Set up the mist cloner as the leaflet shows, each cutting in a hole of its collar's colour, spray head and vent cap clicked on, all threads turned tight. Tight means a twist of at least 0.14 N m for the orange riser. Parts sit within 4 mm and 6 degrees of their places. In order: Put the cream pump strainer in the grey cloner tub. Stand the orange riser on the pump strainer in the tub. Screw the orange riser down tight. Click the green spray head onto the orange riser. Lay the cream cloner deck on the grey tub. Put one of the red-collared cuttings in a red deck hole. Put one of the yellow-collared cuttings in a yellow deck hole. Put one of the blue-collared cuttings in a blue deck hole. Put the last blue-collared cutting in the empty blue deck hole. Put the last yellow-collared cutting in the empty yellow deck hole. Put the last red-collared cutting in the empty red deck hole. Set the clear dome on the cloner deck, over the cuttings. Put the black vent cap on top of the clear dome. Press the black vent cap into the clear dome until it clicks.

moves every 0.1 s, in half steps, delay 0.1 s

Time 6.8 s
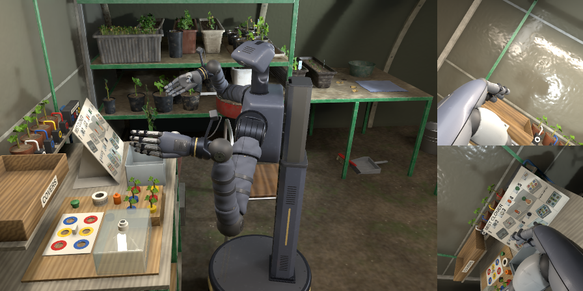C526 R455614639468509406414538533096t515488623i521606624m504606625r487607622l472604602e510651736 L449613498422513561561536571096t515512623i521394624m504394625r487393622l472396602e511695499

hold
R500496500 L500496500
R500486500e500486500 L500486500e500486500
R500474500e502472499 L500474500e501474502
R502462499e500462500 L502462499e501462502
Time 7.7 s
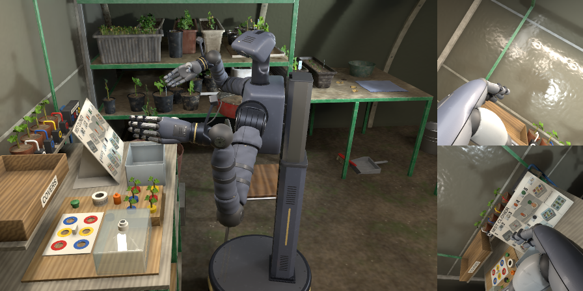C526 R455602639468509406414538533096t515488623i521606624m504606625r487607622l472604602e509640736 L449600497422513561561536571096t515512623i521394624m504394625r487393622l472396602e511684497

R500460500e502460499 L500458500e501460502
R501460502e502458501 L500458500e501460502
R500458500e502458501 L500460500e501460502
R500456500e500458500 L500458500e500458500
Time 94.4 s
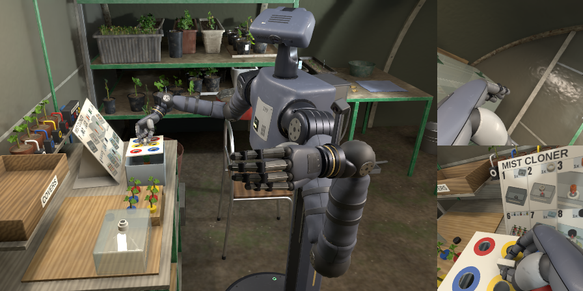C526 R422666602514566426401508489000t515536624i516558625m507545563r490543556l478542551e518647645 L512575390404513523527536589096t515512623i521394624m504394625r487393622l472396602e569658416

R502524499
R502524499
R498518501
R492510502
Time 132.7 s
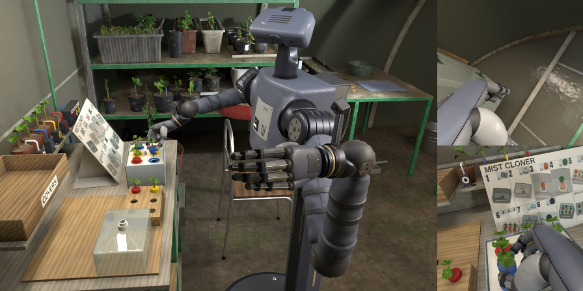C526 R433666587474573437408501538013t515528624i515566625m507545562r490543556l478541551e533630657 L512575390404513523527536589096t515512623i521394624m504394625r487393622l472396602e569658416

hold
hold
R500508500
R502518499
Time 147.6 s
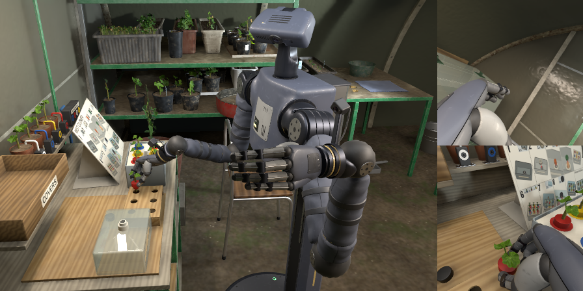C526 R421682548459581457428500569013t515528624i515567625m506544564r490541557l478541552e519677596 L512575390404513523527536589096t515512623i521394624m504394625r487393622l472396602e569658416

R505420546r500501499
R500426565499498498500
R496436578
R494444587500498500500
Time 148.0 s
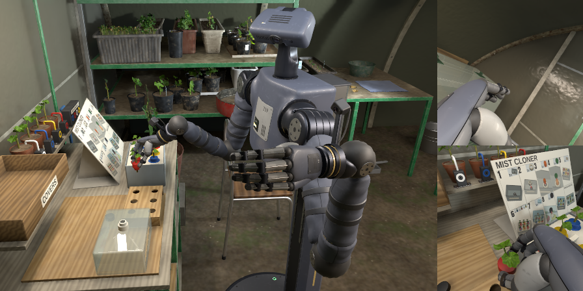C526 R422665557460581457427500569013t515528624i516567625m506545563r490542556l478541551e513675600 L512575390404513523527536589096t515512623i521394624m504394625r487393622l472396602e569658416

R493454592e493478560
R492460594502498499500
R493466598
R494474600500498500500
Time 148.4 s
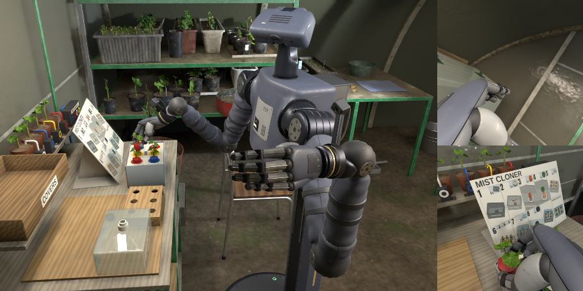C526 R421655577460581457426500568013t515528624i516567625m506545563r490542556l478541551e510670612 L512575390404513523527536589096t515512623i521394624m504394625r487393622l472396602e569658416

R498488601501498502500
R504500601501498502500
R512518597
R518536591
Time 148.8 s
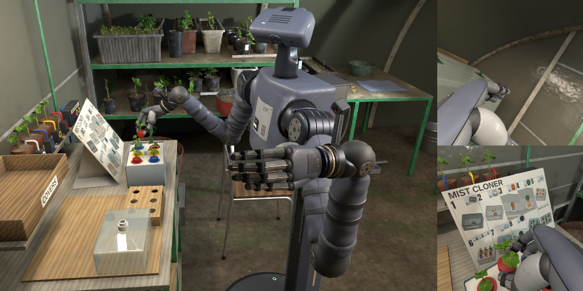C526 R421652599461581456425500566013t515528624i516567625m506545563r490542556l478541551e516667622 L512575390404513523527536589096t515512623i521394624m504394625r487393622l472396602e569658416

R529552577500498500500
R536558565
R532548545
R522532525
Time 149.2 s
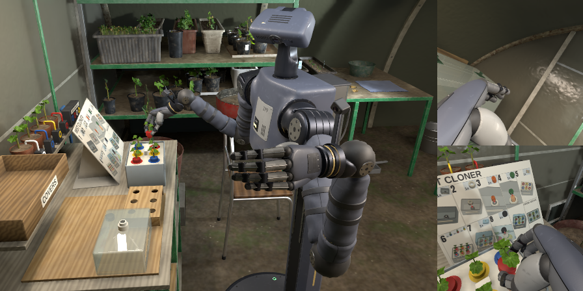C526 R426661616461581455424500565013t515528624i516567625m506545563r490542556l478541551e531668624 L512575390404513523527536589096t515512623i521394624m504394625r487393622l472396602e569658416

R509516510
hold
R500500500
hold
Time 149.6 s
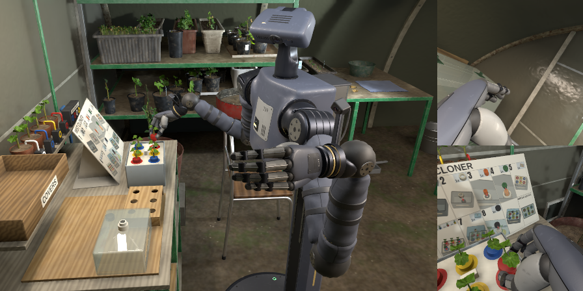C526 R429666619461581456424499565013t515528624i516567625m506545563r490542556l478541551e537668623 L512575390404513523527536589096t515512623i521394624m504394625r487393622l472396602e569657416

hold
hold
R499500498
hold
hold
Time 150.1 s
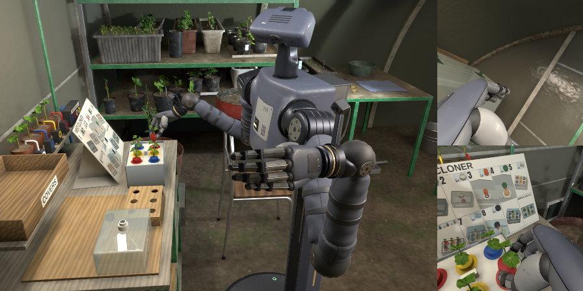C526 R429666619461581456424499565013t515528624i516567625m506545563r490542556l478541551e537668623 L512575390404513523527536589096t515512623i521394624m504394625r487393622l472396602e569658416

hold
R500508500500498500500
R500518500
R502528499
R500534500501500502500t502509498i500490497r500501500
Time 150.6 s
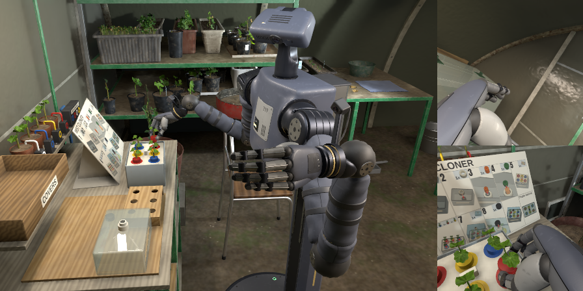C526 R429668619462581455424500565013t515528624i516567625m506545563r490542556l478541551e538669622 L512575390404513523527536589096t515512623i521394624m504394625r487393622l472396602e569658416

R500536500
R500534500
R500526500
R500516500
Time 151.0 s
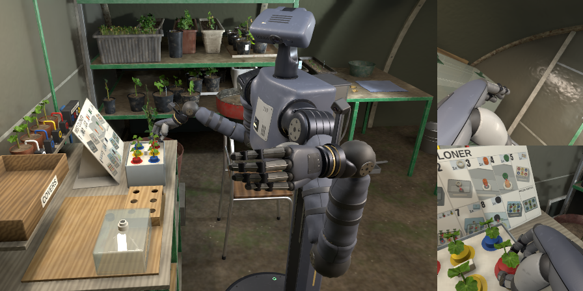C526 R429676619461581455424499565013t516528624i515566625m506545563r490543556l478541551e541670619 L512575390404513523527536589096t515512623i521394624m504394625r487393622l472396602e569658416

R500508500
hold
hold
hold
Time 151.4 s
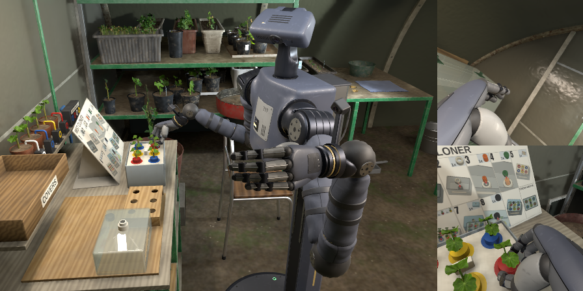C526 R429677619461581456424499565013t516528624i515566625m506545563r490543556l478541551e541670618 L512575390404513523527536589096t515512623i521394624m504394625r487393622l472396602e569657416

Rt500505499i501495499
Rt500499500i500499500
Rt500499500i500501500
R500498500t500498500i500503500
R503490503t500497500i500504500
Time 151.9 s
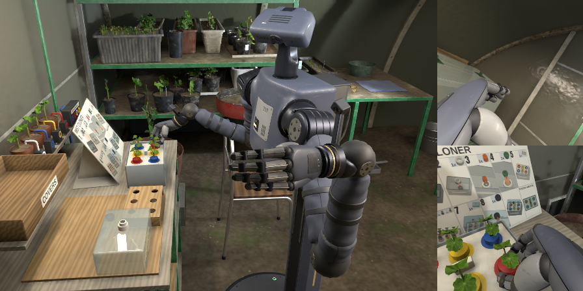C526 R429677619461581456424499565016t516526624i515568625m506545563r490543556l478541551e541670619 L512575390404513523527536589096t515512623i521394624m504394625r487393622l472396602e569658416

R509480510t500492500i500507500m500499503r500499502l500499501
R518462518500498500500i500506500m500499506r500498504l501497503
R526450524500496500500t499495500m500500506r500499503l501498505
R526454524501496498500m500500506r500499506
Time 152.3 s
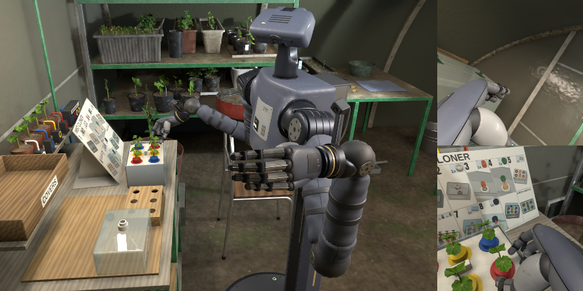C526 R432671622461581455423498564026t516519624i515575625m506544567r490541559l479539553e542669621 L512575390404513523527536589096t515512623i521394624m504394625r487393622l472396602e569658416

R520468517501496498500m500500505l500500502
R511484509m500500504r500499505l500500502e508488519
Rr500500502
Rr500500502l500500502
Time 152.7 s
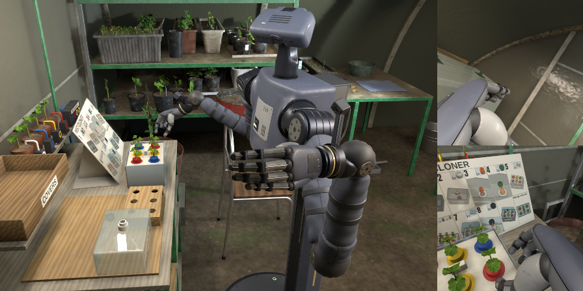C526 R436665625463581455422499562027t515517624i515576625m506544573r490540565l479539557e544666626 L512575390404513523527536589096t515512623i521394624m504394625r487393622l472396602e569658416

Rm500500501
Rl501500501
Rt500497501i501505502m500500505
Rt500488502i501514502m499503521
Rt500478500i505521500m498525542l500500501
Rt500476498i506522497m500549542
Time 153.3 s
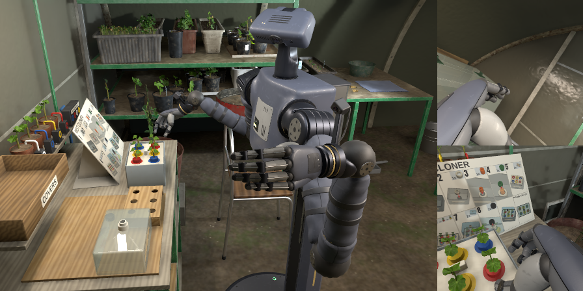C526 R436665625463581455422499562036t515512626i515583627m506543583r490540566l479539559e544665627 L512575390404513523527536589096t515512623i521394624m504394625r487393622l472396602e569658416

Rt500483497i507515497m501549526
Rm502535507
Rm501519500
hold
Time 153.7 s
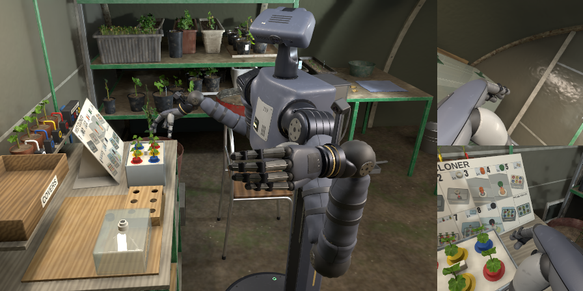C526 R436665625463581455422499562096t515489623i523605624m506597626r490540566l479539559e544665626 L512575390404513523527536589096t515512623i521394624m504394625r487393622l472396602e569658416

Rm500504500
hold
hold
R492492488500496500500t500505501i500497501m500498500
R483482470502492499500t500514501i500486501m500490500
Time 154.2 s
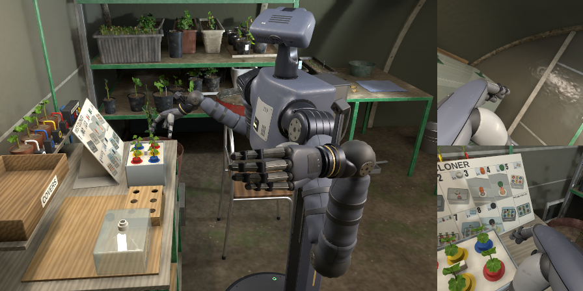C526 R436665625463581455422499562096t515488623i524606624m506606625r490540566l479539559e544665626 L512575390404513523527536589096t515512623i521394624m504394625r487393622l472396602e569658416

R472470446504488499500t500515501i500484501m500488500
R463462423503484497500t500512500i500488500m500488500
R463464409505482496500t500512500i500488500m500488500
R469472403505480496500t500512500i500488500m500488500
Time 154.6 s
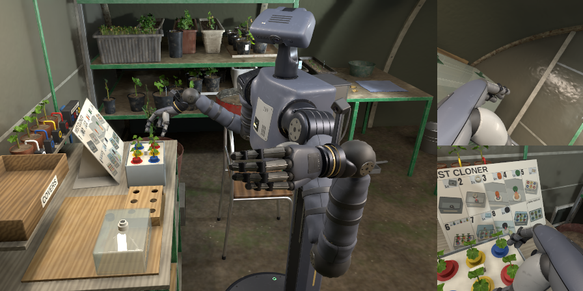C526 R430660614468583453417499555073t515504624i524589625m506594625r490540566l479539560e534664630 L512575390404513523527536589096t515512623i521394624m504394625r487393622l472396602e569658416

R479482398503480497500t500506500i500495500m500488500
R486492394504480499500t500504500i500497500m500495500
R491500392504480499500t500498500i500499500m500499500
R494504393505480496500t500503500i500497500m500499500r500500499l500500499
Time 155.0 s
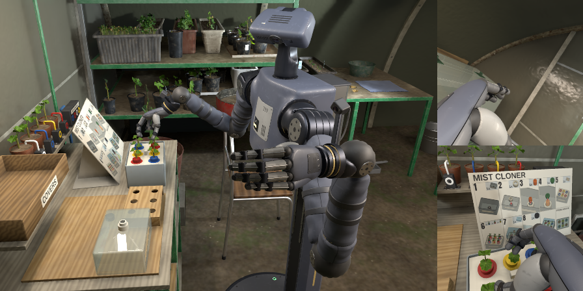C526 R425656591477585453409499542051t515514624i524580625m506580625r490540566l479539560e520662630 L512575390404513523527536589096t515512623i521394624m504394625r487393622l472396602e569658416

R496506393505480496500t500502500i500499500m500497500l500501500
R496510393504482499500t500504500i500498500m500498500
R498512392504482499500t499500500i500499500l500500501
R500512392506480498500t499500500i500501500
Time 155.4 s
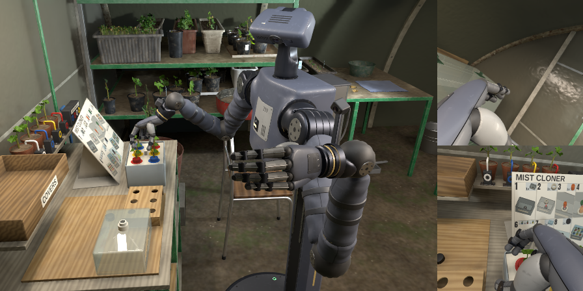C526 R424658568485587454404499529047t515516624i524578625m506578625r490540566l479539559e507663624 L512575390404513523527536589096t515512623i521394624m504394625r487393622l472396602e569658416

R498512392506480498500t500499500i500501500
R498512392504480499500
R500512392504480501500r500500501
R500514394504480501500
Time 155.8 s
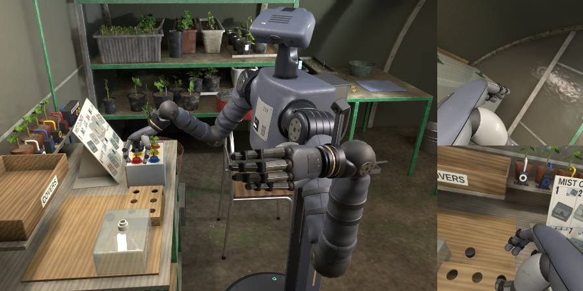C526 R424660545493589456401500515047t515516624i524578625m506578625r490540566l478539560e496665611 L512575390404513523527536589096t515512623i521394624m504394625r487393622l472396602e569658416

R500514394504480499500
R502514393504482499500
R502514391506482500500
R502514391506480500500
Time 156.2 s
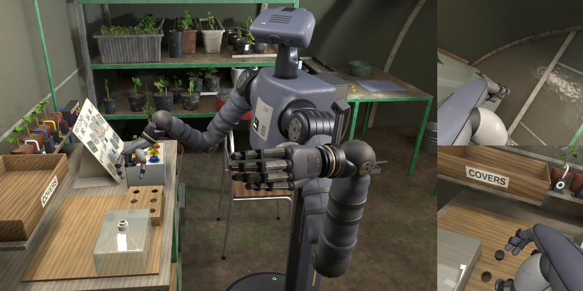C526 R424664521500591459400500500047t515516624i524578625m506578625r490540566l478539560e489665596 L512575390404513523527536589096t515512623i521394624m504394625r487393622l472396602e569658416

R502512393504480501500
R504512393504480501500e467476443
R505512394504482501500e449458461
R503514403504484501500e451456462
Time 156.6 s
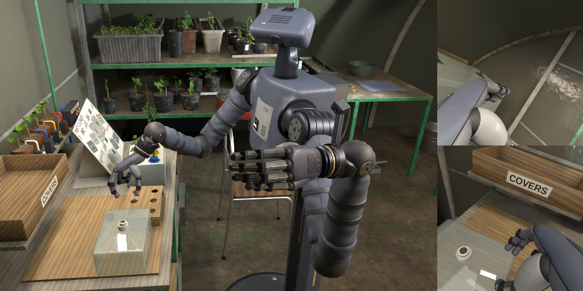C526 R425666501505593463401500487047t515515624i524578625m506578625r490540566l478539560e482662580 L512575390404513523527536589096t515512623i521394624m504394625r487393622l472396602e569657416

R501510427502486501500e474472460
R502506449501490502500e490486467
R502502477
hold
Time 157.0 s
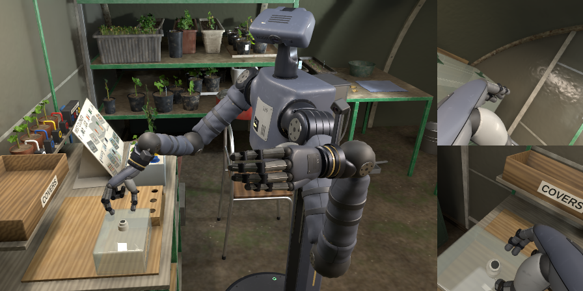C526 R426669481509594467403500475047t515515624i524578625m506578625r490540566l478539560e475655572 L512575389404513523527536589096t515512623i521394624m504394625r487393622l472396602e569657416

R501500502
hold
hold
hold
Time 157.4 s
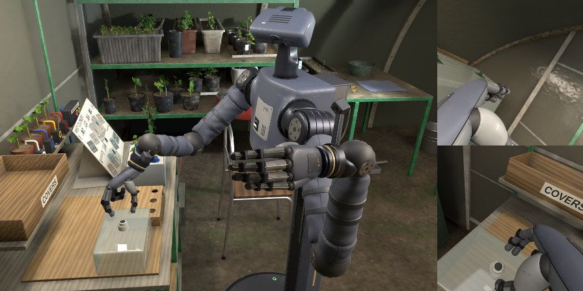C526 R426669480508594467403499474047t515515624i524578625m506578625r490540566l478539560e475655572 L512575390404513523527536589096t515512623i521394624m504394625r487393622l472396602e569658416

R499512498
R498524494
R501538489501500498500
R502544487t500504500i500496500m500496500
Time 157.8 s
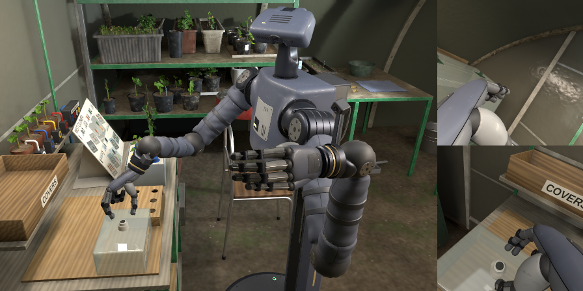C526 R426672479508594467403500474047t515515624i524578625m506578625r490540566l478539560e476656572 L512575390404513523527536589096t515512623i521394624m504394625r487393622l472396602e569658416

R501538489t500505500i500495500m500495500
R501524496t500505500i500495500m500495500
R501510498t500505500i500495500m500495500
Rt500504500i500495500m500495500
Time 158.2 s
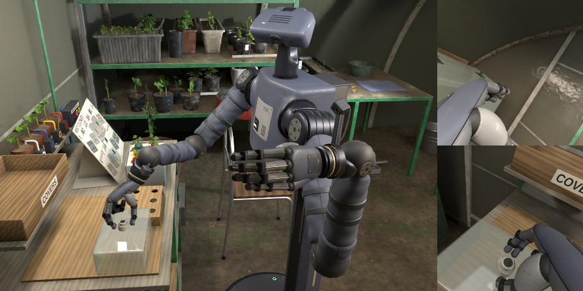C526 R426679477509594467403501474038t515520625i524573625m506574625r490540566l478539560e478658570 L512575389404513523527536589096t515512623i521394624m504394625r487393622l472396602e569657416

Rt500504500i500495500m500495500
Rt500505500i500495500m500495500
Rt500500499i500495500m500495500
Rt500499500i500497500m500495500
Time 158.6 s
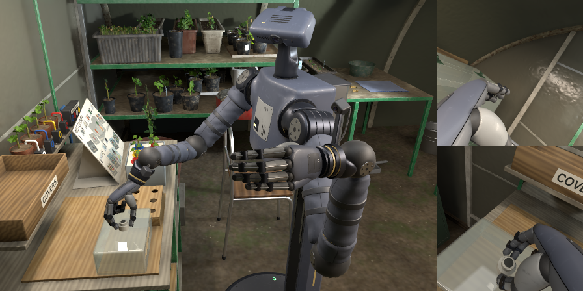C526 R426679477509594467403500474029t515523625i524568625m506568625r490540566l478539560e478658570 L512575390404513523527536589096t515512623i521394624m504394625r487393622l472396602e569657416

Rt500506499m500499500r500500499
Rt501516497i499496499m500498499r500500497l501500498
Rt502524494i499493497m500495497
Ri499491497m499492497r500500497l501500497
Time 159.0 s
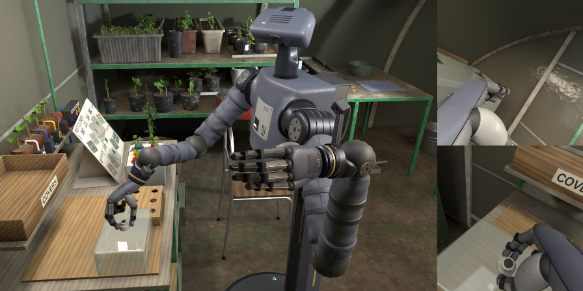C526 R426679477509594467403500474026t515524625i524565626m506566625r490540565l479539559e478658570 L512575390404513523527536589096t515512623i521394624m504394625r487393622l472396602e569658416

R498502501t502521494i499489497m499490497r500500497
Rr500500497l501500497
R500500500r500500497
R502490499r500500497l500500498
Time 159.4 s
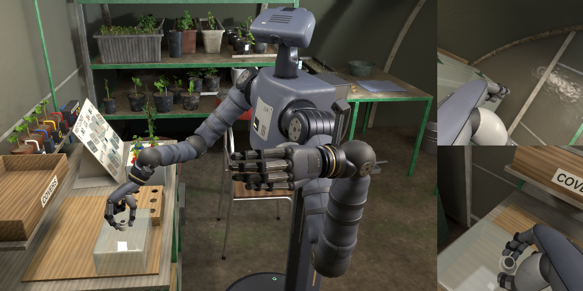C526 R426680477509594467403500474024t515526624i524565625m506566625r490540561l479539556e478658570 L512575390404513523527536589096t515512623i521394624m504394625r487393622l472396602e569658416

R501476498r500500497l500500498
R505442494
R510414497498500499500r499501498l500501498
R508402514e468468503
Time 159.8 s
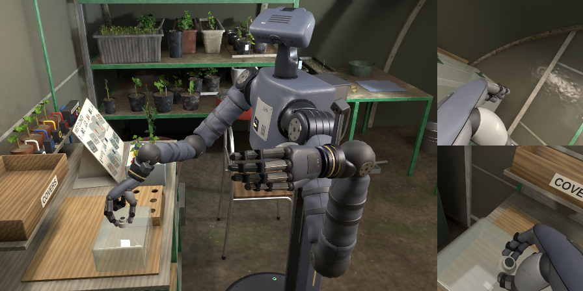C526 R426674477509594467403501475024t515526624i524565626m506566625r491540558l479539553e476656569 L512575390404513523527536589096t515512623i521394624m504394625r487393622l472396602e569658416

R505404538499498498500e455456532
R498416565499498498500e453454560
R495428583499498496500r500502499l500501499e463462573
R495442595499498496500e476470582
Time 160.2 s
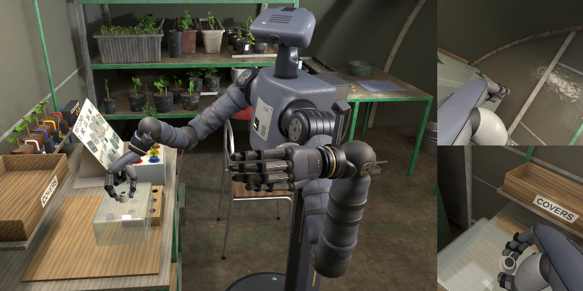C526 R428654484510594466403501474024t515526624i524565626m506566625r490541557l479540552e468648575 L512575389404513523527536589096t515512623i521394624m504394625r487393622l472396602e569657416

R494448602e487476585
R491456605499498498500
R492462607497498497500
R490468609499498496500
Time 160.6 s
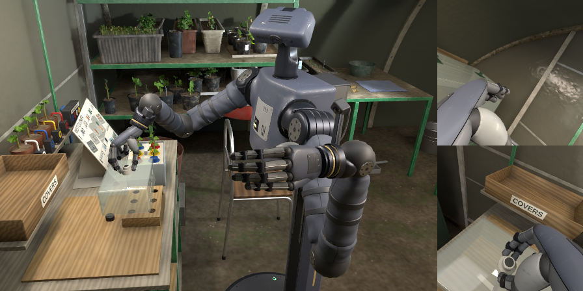C526 R426643505512593466404502473024t515526624i524565626m506566625r490542556l478541551e465643592 L512575390404513523527536589096t515512623i521394624m504394625r487393622l472396602e569658416

R490472609
R492474609499498498500
R492478609499498496500
R493478610
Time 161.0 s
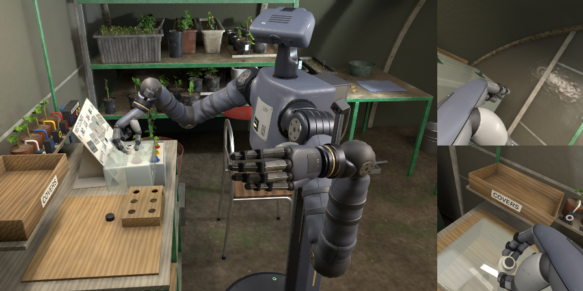C526 R425636529514593465404504472024t515526624i524565626m506566625r490542556l478541551e469641610 L512575390404513523527536589096t515512623i521394624m504394625r487393622l472396602e569658416

R493482610499500498500
R493484610499498498500
R491486611499498496500
R491488611
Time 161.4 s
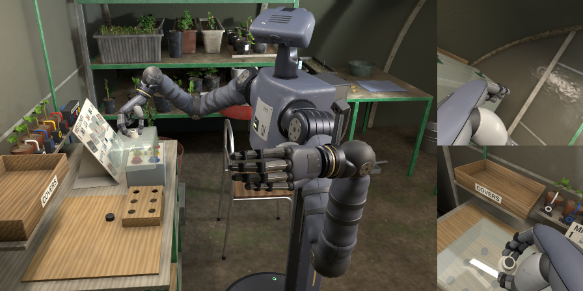C526 R423632552516592464405505471024t515526624i524565626m506566625r490542556l478541551e478637628 L512575390404513523527536589096t515512623i521394624m504394625r487393622l472396602e569658416

R493492610499498498500
R495496610499498498500
R495498610499500496500
R495504610
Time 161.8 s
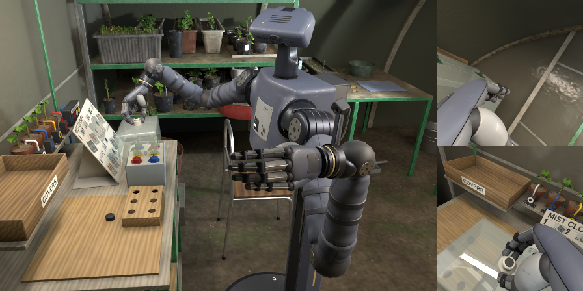C526 R422631574518591463405506469024t515526624i524565626m506566625r490542556l478541551e489632641 L512575390404513523527536589096t515512623i521394624m504394625r487393622l472396602e569658416

R495512604499498498500
R498516578
R500514550
R500506523
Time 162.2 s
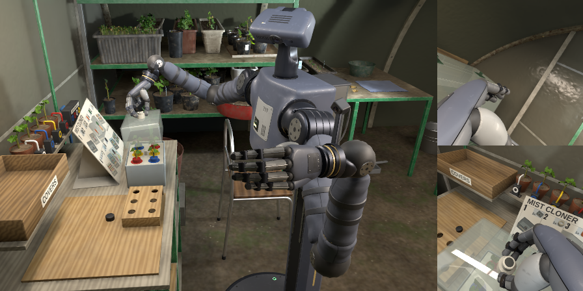C526 R421633598519591462405507469024t515526624i524565626m506566625r490542556l478541551e498630648 L512575390404513523527536589096t515512623i521394624m504394625r487393622l472396602e569658416

R500502506
R500500500
hold
R500502500
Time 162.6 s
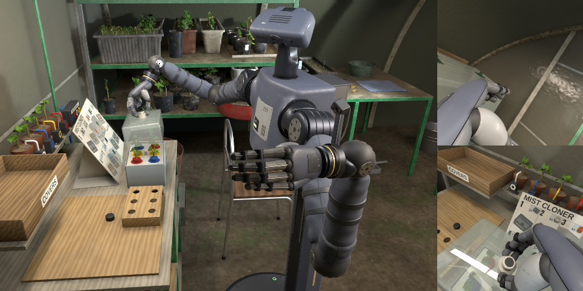C526 R421634601519591463405507469024t515526624i524565626m506566625r490542556l478541551e499630649 L512575390404513523527536589096t515512623i521394624m504394625r487393622l472396602e569658416

R500516500
R501532498
R501546498502498499500
R502554499502498501500i498489496m500490496l500501500
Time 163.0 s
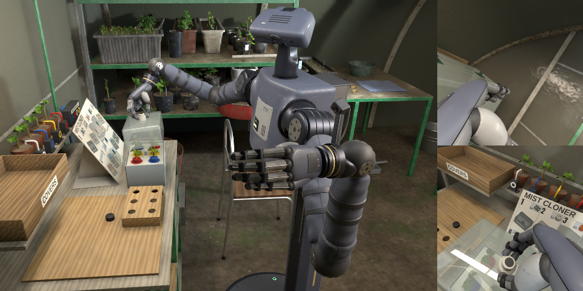C526 R421637601520591463405508469024t515526624i524565626m506566625r490542556l478541551e500632648 L512575390404513523527536589096t515512623i521394624m504394625r487393622l472396602e569658416

R502550499
R502540499502500501500
R500530500
R500524500
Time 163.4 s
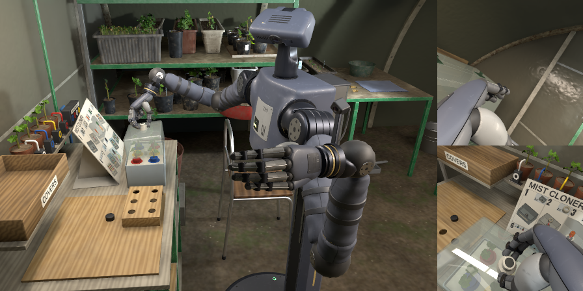C526 R421648601519591465406508468024t515526624i524565625m506566625r490543556l478542551e503637647 L512575390404513523527536589096t515512623i521394624m504394625r487393622l472396602e569658416

R499516502
R494508508
R487502514
R484500515
